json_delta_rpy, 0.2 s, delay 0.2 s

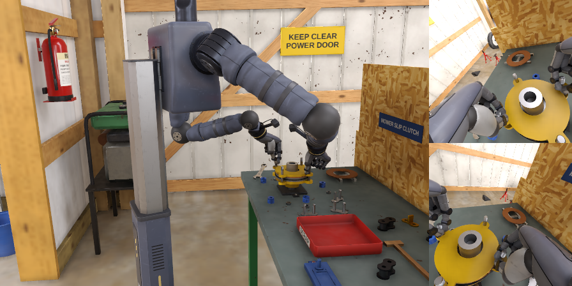R 485 -73 97, -13 37 -92, 90 43 5, 0, tips 14 39 121, 20 48 120, 7 44 63, -10 41 57, -22 41 52. L 425 51 111, 13 -16 -98, -90 -43 -5, 0, tips 17 -40 123, 17 -54 124, 6 -43 73, -10 -40 65, -21 -39 59. Base. Camera -351 -1200 553, 36 90 -24, 92 -38 -3

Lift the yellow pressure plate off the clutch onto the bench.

{"right": {"position": {"x": -2.1, "y": 2.4, "z": 0.5}, "rotation": {"roll": 0.0, "pitch": 0.1, "yaw": 0.2}, "ring": {"ring_x": 0.2, "ring_y": 0.9, "ring_z": -0.3}}, "left": {"position": {"x": 0.8, "y": -2.0, "z": 1.0}, "rotation": {"roll": -0.2, "pitch": -0.2, "yaw": -0.1}, "thumb": {"thumb_x": -0.9, "thumb_y": 3.4, "thumb_z": 1.7}, "index": {"index_x": -1.1, "index_y": -3.2, "index_z": 1.5}, "middle": {"middle_x": 0.0, "middle_y": 0.0, "middle_z": -1.3}, "ring": {"ring_x": 0.2, "ring_y": 0.0, "ring_z": -1.5}, "little": {"little_x": 0.4, "little_y": -0.9, "little_z": -1.1}}}
